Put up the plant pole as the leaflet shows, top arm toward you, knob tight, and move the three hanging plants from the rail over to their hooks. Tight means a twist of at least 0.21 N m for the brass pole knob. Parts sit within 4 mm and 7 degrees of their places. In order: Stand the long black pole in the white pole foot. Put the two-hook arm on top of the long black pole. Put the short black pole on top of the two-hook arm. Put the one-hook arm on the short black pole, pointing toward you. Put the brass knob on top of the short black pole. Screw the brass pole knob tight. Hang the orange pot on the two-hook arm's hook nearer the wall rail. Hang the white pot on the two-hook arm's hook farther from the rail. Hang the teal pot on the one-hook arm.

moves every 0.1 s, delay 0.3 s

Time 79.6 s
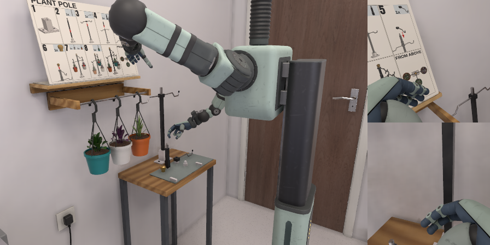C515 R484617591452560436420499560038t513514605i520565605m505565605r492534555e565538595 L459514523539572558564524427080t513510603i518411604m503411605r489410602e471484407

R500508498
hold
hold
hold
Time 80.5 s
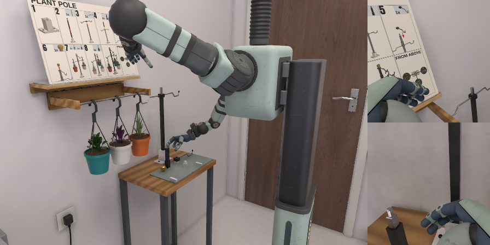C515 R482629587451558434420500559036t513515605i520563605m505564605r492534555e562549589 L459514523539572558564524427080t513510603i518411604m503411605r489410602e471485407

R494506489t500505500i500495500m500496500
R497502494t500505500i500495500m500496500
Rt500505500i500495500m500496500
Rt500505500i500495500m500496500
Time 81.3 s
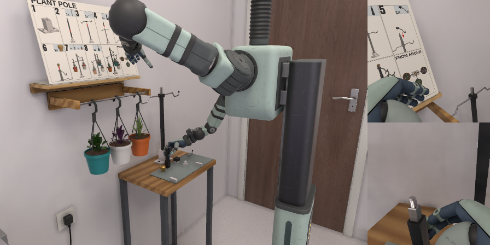C515 R477634581451558435420500560015t513526605i520552606m505554605r492534555e558553586 L459514523539572558564524427080t513510603i518411604m503411605r489410602e471485407

Rt500507498i499496499m500499499
Rt501515496i499492498m500497498r500500498
Rt502521493i498490497m500494496
R501498499t502520493i498490497m500492496r500500498
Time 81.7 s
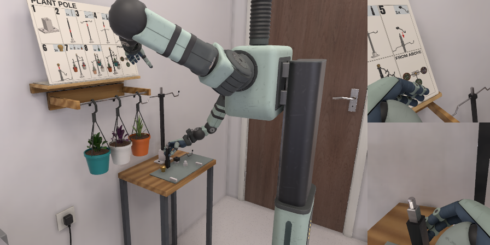C515 R477633581451558435420500560014t513524605i520552605m505551606r492534555e558553586 L459514523539572558564524427080t513510603i518411604m503411605r489410602e471485407

R500491500r500500498
R500482501i498489497r500500498
R500471501r500500498
R501463500r500500498
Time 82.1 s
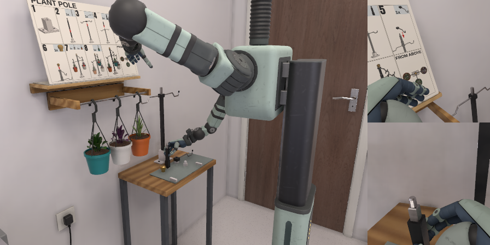C515 R477633581451558434420500560011t512527604i520550605m505552605r492534553e558552586 L459514523539572558564524427080t513510603i518411604m503411605r489410602e471485407

R501454500e510460519
R501448500t503519494r500500498
R501445500
R501446502
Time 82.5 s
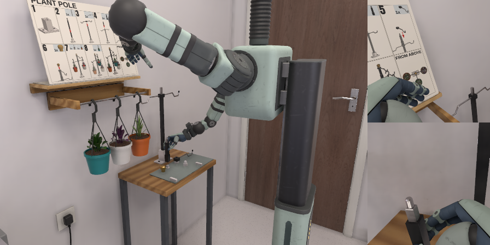C515 R477621581451558435420500560011t512527604i520550606m506552605r492534551e561537593 L459514523539572558564524427080t513510603i518411604m503411605r489410602e471484407

R502446504r500501498
R503446505
R503446506499500500500
R503446508
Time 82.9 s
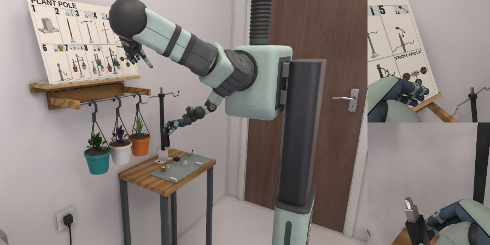C515 R477599582451558435420499560011t512527605i520550606m506552605r492534549e568519599 L459514523539572558564524427080t513510603i518411604m503411605r489410602e471484407

R503447509500501500500t504519493i498489496r500501499
R503446510e524473498
R504447510500500499500
R504446510
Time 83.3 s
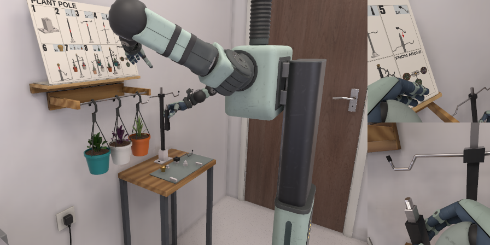C515 R478577585451557435420500560011t512527605i520550606m506552605r492535548e577504599 L459514523539572558564524427080t513510603i518411604m503411605r489410602e471484407

R504447510500500499500
R503447510
R503447509500501500500
R503447510
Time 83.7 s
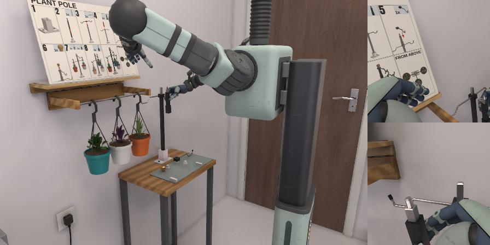C515 R480555590451558435420501561011t512527605i519550606m506551605r492536547e587494597 L459514523539572558564524427080t513510603i518411604m503411605r489410602e471484407

R499449514
R493456519500500499500
R484474524
R477492526
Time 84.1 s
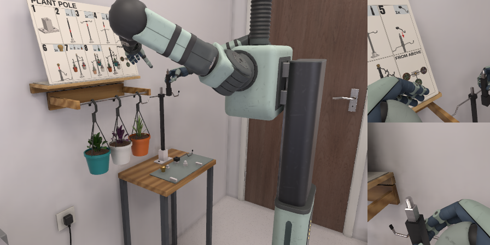C515 R481533594450558435421501562011t512527605i519550606m506551605r492536547e592486594 L459514523539572558564524427080t513510603i518411604m503411605r489410602e471484407

R478504523
R483504517
R492502509
hold
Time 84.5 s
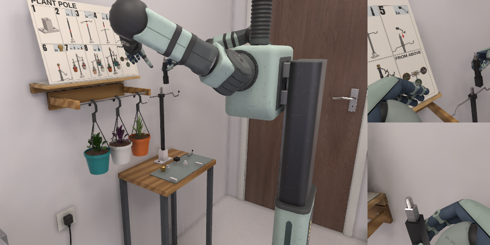C515 R473525604451558435421502561011t512527605i519550606m506551605r492536547e582485593 L459514523539572558564524427080t513510603i518411604m503411605r489410602e471484407

hold
hold
R501500499500501500500
R500502500499502501500
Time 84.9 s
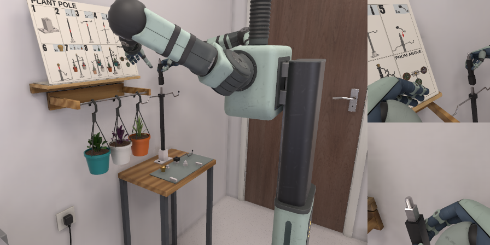C515 R470526608451558435421502561011t512527605i519550606m506551605r492536547e579486594 L459514523539572558564524427080t513510603i518411604m503411605r489410602e471484407

R501504500497502502500
R502505499497502502500
R502506499497502502500
R502505499498502502500
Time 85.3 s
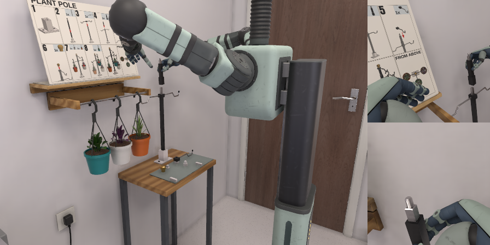C515 R470526608449557435422502563011t512527605i519550606m506551605r492536547e579487594 L459514523539572558564524427080t513510603i518411604m503411605r489410602e471484407

R501505499t504518493i499488495m499493497
R501505499
R501505498499500500500
R501505498
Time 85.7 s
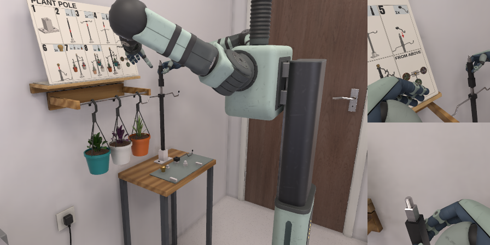C515 R470529608446553435424502565011t512527605i519550606m506551605r492536547e580489595 L459514523539572558564524427080t513510603i518411604m503411605r489410602e471484407

R501505499500500500500
R501505499
R501505499
R501505499
